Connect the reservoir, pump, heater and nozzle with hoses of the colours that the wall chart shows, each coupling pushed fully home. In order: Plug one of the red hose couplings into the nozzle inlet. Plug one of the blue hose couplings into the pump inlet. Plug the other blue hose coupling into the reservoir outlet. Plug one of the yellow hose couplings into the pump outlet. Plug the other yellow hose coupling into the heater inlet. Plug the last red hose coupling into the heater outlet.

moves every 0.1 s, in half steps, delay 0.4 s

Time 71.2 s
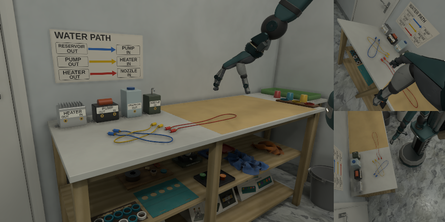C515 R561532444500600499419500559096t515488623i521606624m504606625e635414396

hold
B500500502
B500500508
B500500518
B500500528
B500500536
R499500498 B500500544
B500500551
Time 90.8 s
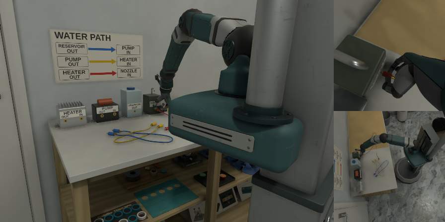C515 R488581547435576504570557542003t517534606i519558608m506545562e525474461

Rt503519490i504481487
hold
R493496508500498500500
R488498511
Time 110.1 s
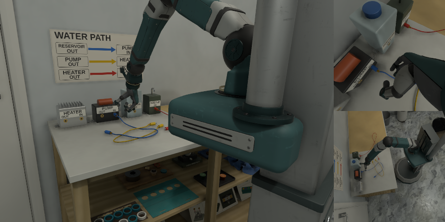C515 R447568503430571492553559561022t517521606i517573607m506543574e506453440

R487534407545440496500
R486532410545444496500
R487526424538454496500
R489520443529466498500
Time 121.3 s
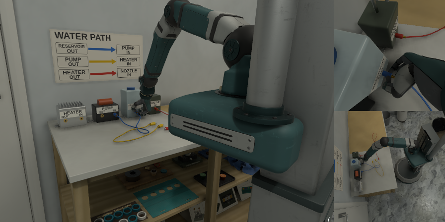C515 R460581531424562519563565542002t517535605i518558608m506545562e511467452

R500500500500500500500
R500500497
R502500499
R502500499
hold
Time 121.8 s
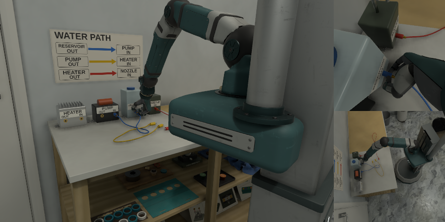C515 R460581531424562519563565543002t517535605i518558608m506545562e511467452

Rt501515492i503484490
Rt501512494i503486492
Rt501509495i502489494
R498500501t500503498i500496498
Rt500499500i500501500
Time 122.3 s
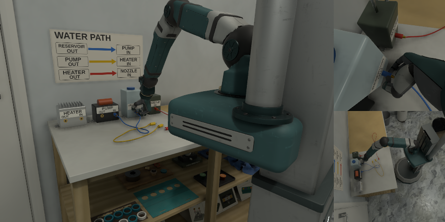C515 R460581531424562519563565542002t518535605i518558608m506545562e511467452

Rt500497500i500503500
R501500502t500494500i500504499
R510490497500502500500t499490501i499509499m500499505
R524478492m500498507
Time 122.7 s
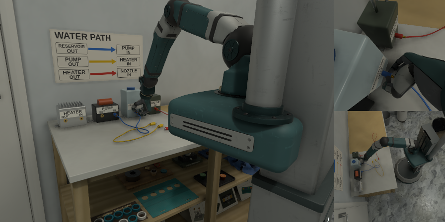C515 R460581531424562519563565542002t518534605i518558609m506545562e511467452

R529472485500502500500t499497501i499505500m500499508
R525474481500502500500t500501500i500501500m500500507
R518478481i500499500m500500505
R513482485500502500500
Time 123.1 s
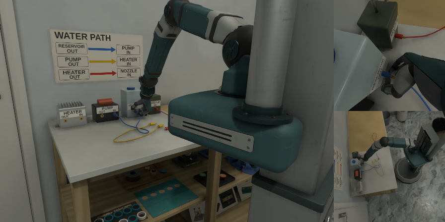C515 R460580531424562519563565542011t518529606i518563608m506545563e512466452

R510488490
R505496494
hold
hold
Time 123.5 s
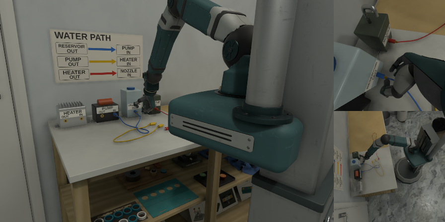C515 R466575527424562521564565541015t517526606i517568608m506544573e515459450

hold
R505500496505486494500t500499500i500501500
R508502491512468486500
R512502486519450478500
R514502482524440472500
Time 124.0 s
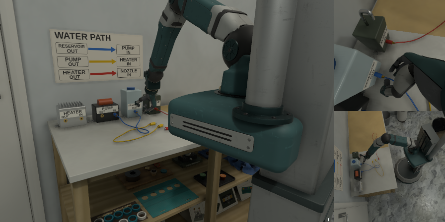C515 R467573526424562521564565541015t517526606i517568608m506543574e515457449

R515504481524436469500
R515504481525434466500
R514504479526434465500
R511502479527434467500
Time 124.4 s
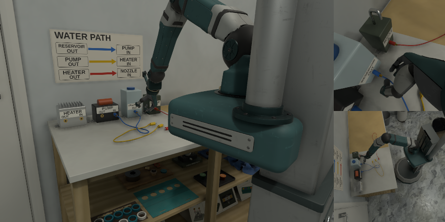C515 R468574524427567511560556558016t517525606i517568608m506543574e516456449

R512504476526436465500
R511504474526436465500
R509504476528436464500
R509504476528436464500
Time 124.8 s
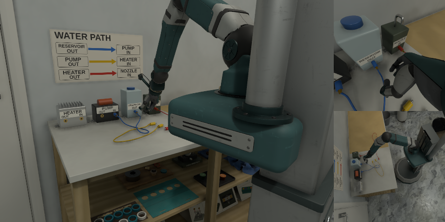C515 R472575519444582494535531588016t517525606i517569608m506543574e518454448

R511506474526436462500
R509506473526438462500
R511506472528438461500
R511506472529438463500
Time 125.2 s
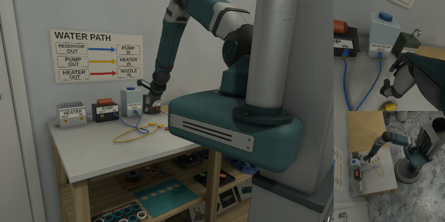C515 R476576514470595491496508600016t517525606i517569608m506543574e518452447

R511508472531438461500
R511508472529442463500
R510508477523452467500
R507506482517464477500
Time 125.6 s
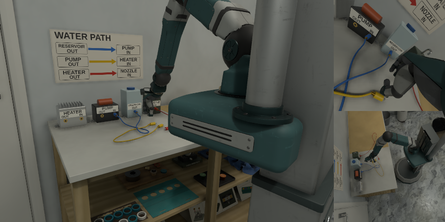C515 R479578509498600503453496588016t517525606i517569608m506543574e518450445

R504504489512478486500
R502502493505490494500
R502500499500496497500
R500500500
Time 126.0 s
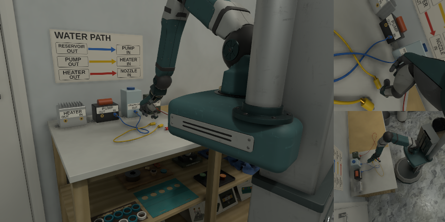C515 R482579505518595527421497562016t517525606i517569608m506543574e516449443

hold
hold
hold
R502510499
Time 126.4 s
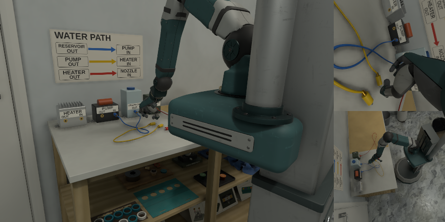C515 R483579504521592534415500553016t517525606i517569608m506543574e516449443

R503518498
R502524499
R500522500
R500518500
R500516500
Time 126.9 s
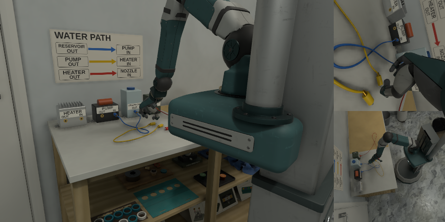C515 R483580504521592534415500553016t517525606i517569608m506543574e516449443

R498512501
R497510502
R497514502
R497518502t501500502
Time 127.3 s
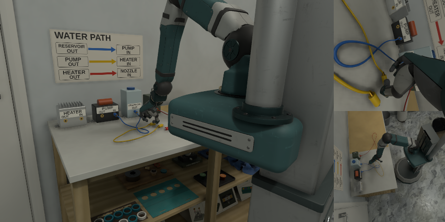C515 R483585503521592534415500553016t517525606i517569608m506543574e514453445

Rt501500501
R500502500
hold
R500502500
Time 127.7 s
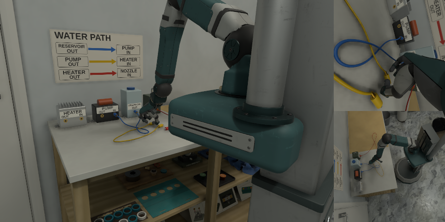C515 R483587504522592534415500553016t517525606i517569608m506543574e514454446

hold
R500502500
Rt500505500i500496501
hold
Ri500495500
Ri500495500
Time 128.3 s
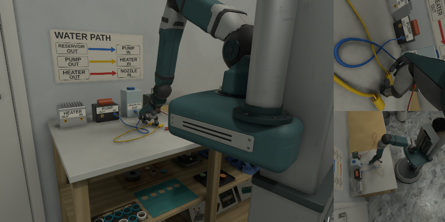C515 R483588504521592534415500553015t517526606i517568607m506543574e513456447

Rt500501500i500495500
Rt500502500i500495500
Rt500502500i500495500
Rt500503500i500495501
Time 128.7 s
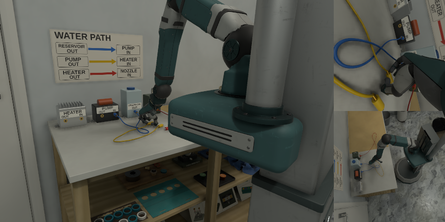C515 R483588504521592534415500553009t517530607i518564608m506543574e513456447

Rt500501499i500498499
Rt501506496i501494496m500500498
Rt502512493i502490493m500500497
Rt502513493i502489494m500500497
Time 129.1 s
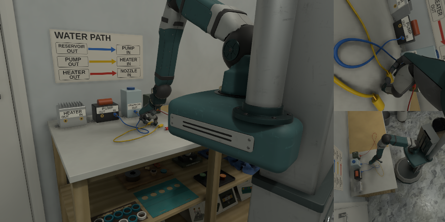C515 R483588504521592534415500553005t517532607i518560608m506543574e513456447

Rt501509496i501491497m500500497
Rt501505499i501495499m500500497
Rm500500497
Rt501506497i501494497m500500497
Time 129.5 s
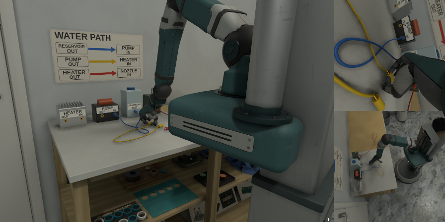C515 R483588504521592534415500553003t518533605i519558606m507544572e513456447

Rt501508496i501492496m500500497
Rt501509495i502491495m500500497
Rt501511495i502489495m500500497
Rt501512494i502488494
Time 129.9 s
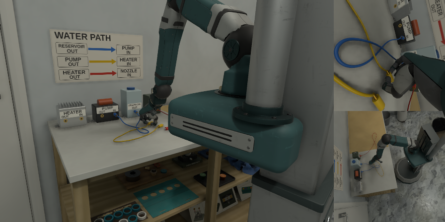C515 R483588504521592534415500553003t518534606i519558607m507544568e513456447

Rm500501498
R500496500t502513493
R500488500
R501476502t501511494i502489494m500501499
R501470502t501506497i501493497
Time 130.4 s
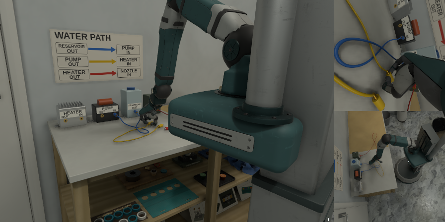C515 R483588504521592534415500553002t517534606i518558607m507544564e513456447

R500472500t501504498i501495498
R500476500
R500484500
hold
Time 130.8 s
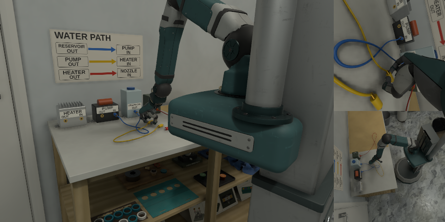C515 R483586504521592534415500553003t518534606i518558607m507545563e514454446

R500498500
hold
hold
R497478500501492492500t500507496i501492496
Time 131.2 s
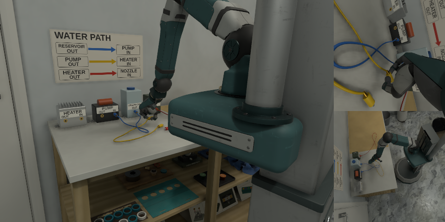C515 R483581504521592534415500553003t518534606i518558607m507545562e515450444

R488460497499480483500
R457462493501466474500t501508496i502491495
R426480486500454470500i502492496
R404496483499446468500t501507496
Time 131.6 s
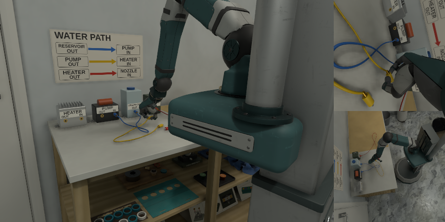C515 R483580504522592534415501553003t518534606i518558607m507545562e515450444

R396506479499444468500t501509495i502490495
R395508477501444472500t501511494i501489493
R395510477502444473500t502513493i502487492
R395510477502444473500t502515492i502486491
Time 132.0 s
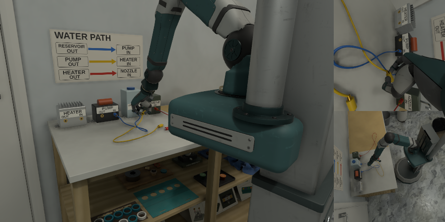C515 R473574502528587541406517528003t518534606i519558607m507545562e513446439

R394510480501446474500t502517491i503484490
R396514492499446473500t503518490i504483489
R404518506501448474500t503519490i503482489
R429520522501460479500
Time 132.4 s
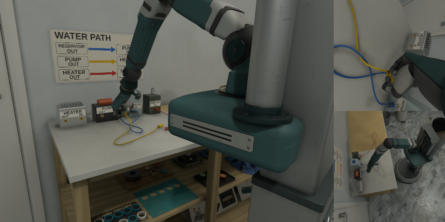C515 R452575499527580553408537491003t518534606i518558607m507545562e503452436

R455518530500474487500
R479512526500486493500
R491506514500492497500
R496502505t503517490i504484489
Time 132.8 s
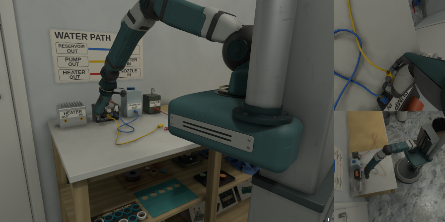C515 R431578499520576562426554459002t517534606i518558607m507545562e492464435

Rt502513493i503487492
Rt502509496i502491495m500500499
Rt501508496
Ri502491496
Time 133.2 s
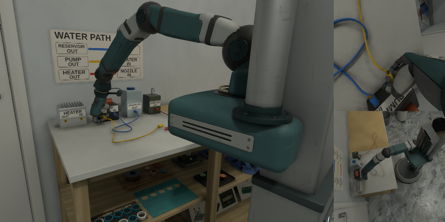C515 R427581503519575564434557452002t517534606i518557607m507545562e489474437

Rt501509496m500500501
R500500500500500500500
hold
R498500501
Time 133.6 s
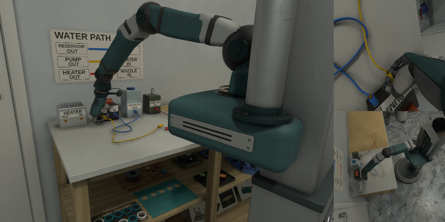C515 R427581503518575564433557452003t518534606i519558607m507545561e489474437

R498500507
R497502510
R496504511
R494502509
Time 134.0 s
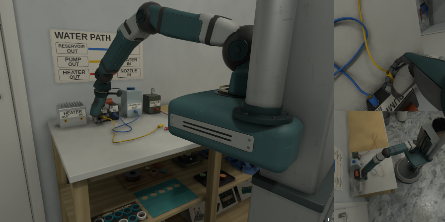C515 R427581503518575564433557452003t518534606i519558608m507545562e489474437

R493500508500502500500
R494498509
R496500508
R494498509
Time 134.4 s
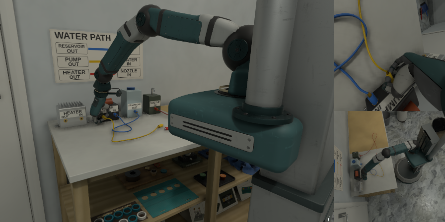C515 R426581505518575564433557452003t518534606i519558608m507545562e489476438

R494496509
R494492509t501511495i501489494
Rt502513493i502487492
R496496505t501515493i502485491
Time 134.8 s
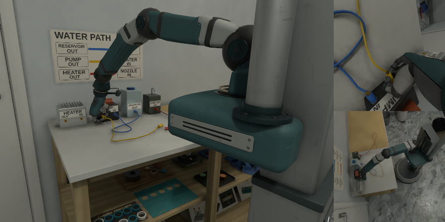C515 R425581507519575564433557453003t518534606i519558608m507545563e488478439

Rt502516492i504484489
Rt501517491i504482488
Rt501518490i504481486
R494494509
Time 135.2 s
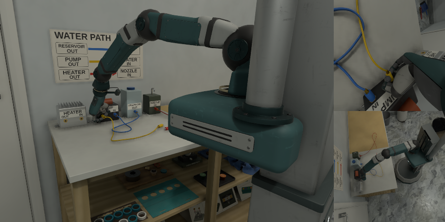C515 R424581507519575564433557453003t519534606i518558608m507545563e488479439

R493494513
R491492517501502502500
R492492519
R492492519
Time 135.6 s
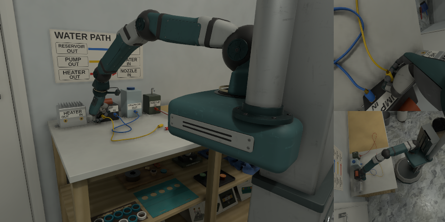C515 R424581508519575564433558453002t519535606i518558608m507545563e488480439

R490492520t500518490i504481488
hold
hold
R498496507
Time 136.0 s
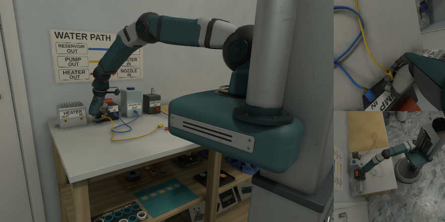C515 R424581509520575563433558453002t520535605i518558608m507545563e488482439

R500500500500500500500
R502502499
R502502499
hold
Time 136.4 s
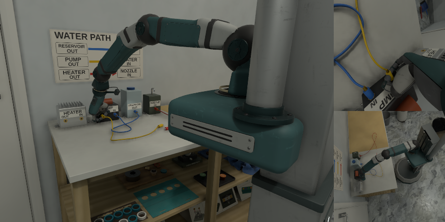C515 R424581509520575564433558453002t520535605i518558608m507545563e488483440

hold
Rt501514493i503485491
R500500503t500505498i501494498
Rt500499500i500501500
R498500501t500496501i499503500
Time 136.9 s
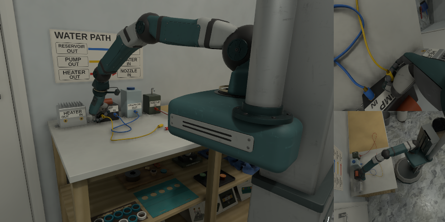C515 R424581509520575563433558453002t519535605i519558608m507545563e488482440

R497488492t500495501i499505499
R495476481500498500500t499490502i499509499m500499505
R501468472500496500500t498493501m500498507
R508472471t499497500i500504500m500499508
R510476477m500499507
R508482481499498498500t500501499i500499500
